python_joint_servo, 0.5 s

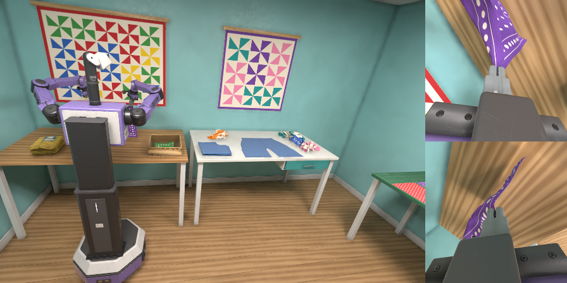R joints 116 27 70 71 93 80 -116, 648 -96 383, 28 28 -92, -67 -63 -39, 2. L joints 122 39 61 73 100 79 50, 651 214 390, 29 -28 -91, -66 63 -41, 1. Torso joints 833. Base. Camera -1305 -464 881, 90 -20 -39, -17 -98 9
right.servo_j([2.024, 0.466, 1.226, 1.243, 1.626, 1.395, -2.025])
right.gripper.move(0.002)
left.servo_j([2.137, 0.676, 1.058, 1.280, 1.748, 1.383, 0.879])
left.gripper.move(0.001)
torso.move(0.833)
base.move(0.000, 0.000, 0.000)

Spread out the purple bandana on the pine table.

right.servo_j([2.015, 0.437, 1.234, 1.173, 1.642, 1.418, -2.110])
right.gripper.move(0.005)
left.servo_j([2.142, 0.663, 1.058, 1.255, 1.751, 1.410, 0.858])
left.gripper.move(0.000)
